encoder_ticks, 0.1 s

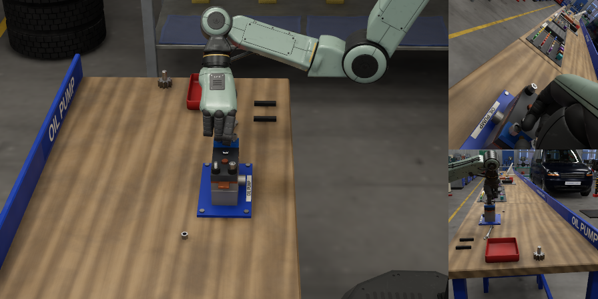R joints 7 19 87 39 -108 -88, 556 60 927, 0 0 -100, -4 100 0, 5, tips 22 39 129, 24 74 131, 8 52 89, -13 48 80. Torso joints 759. Base. Camera 471 1495 1859, 5 -83 -56, -100 -5 -2
2129,2260,3041,2488,814,1051,5,22,39,129,24,74,131,8,52,89,-13,48,80,759,0,0,2048

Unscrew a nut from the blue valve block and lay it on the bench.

2140,2242,3068,2489,802,1047,4,22,40,128,24,73,131,7,52,89,-13,48,80,759,0,0,2048
